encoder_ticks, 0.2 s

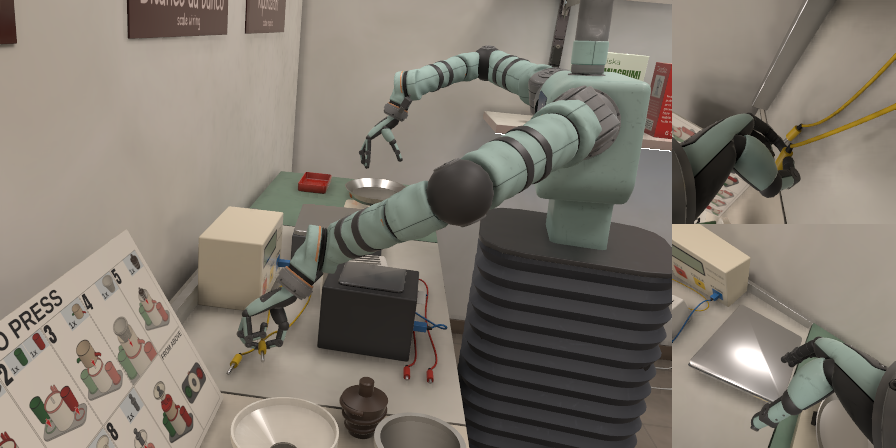R joints 80 81 -80 119 101 -68 83, 437 -226 242, -31 21 -93, 95 1 -32, 76, tips 13 -6 104, 18 81 107, 3 84 105. L joints 49 66 -76 85 49 -67 93, 502 445 33, -12 27 -96, -93 -37 2, 3, tips 15 -27 90, 15 -49 92, 6 -37 55. Torso joints 304. Base. Camera 195 1316 574, 21 -93 -31, -97 -25 8
2959,2965,1133,3399,3194,1279,2991,76,13,-6,104,18,81,107,3,84,105,2608,2797,1181,3019,2604,1282,3112,3,15,-27,90,15,-49,92,6,-37,55,304,0,0,2048

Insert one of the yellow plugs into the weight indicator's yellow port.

2959,2965,1133,3399,3194,1279,2991,76,13,-6,104,17,84,105,3,84,105,2609,2801,1183,3023,2610,1279,3110,0,16,-35,87,16,-41,88,6,-37,53,304,0,0,2048
